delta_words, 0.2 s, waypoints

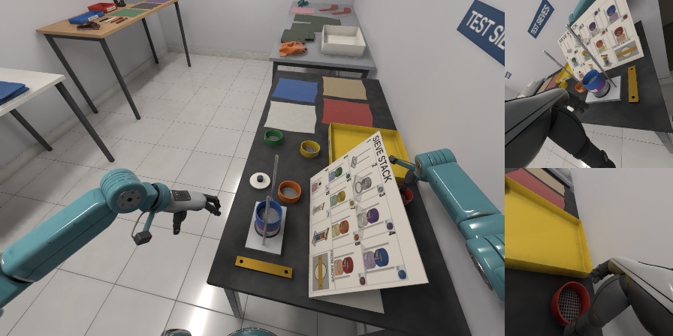R 531 594 451, -1 100 0, 77 1 64, 91, tips 15 -6 124, 21 100 126, 4 99 125. L -149 531 284, 0 100 0, -86 0 -50, 96, tips 15 12 123, 21 -106 124, 4 -106 125. Base. Head 0 48. Camera 1448, 0 74 67, 100 0 0

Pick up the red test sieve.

R down 6 away 1 tipright 1 close 1t500500500i500500500 Lt500500500i500500500m500500500 B500500500
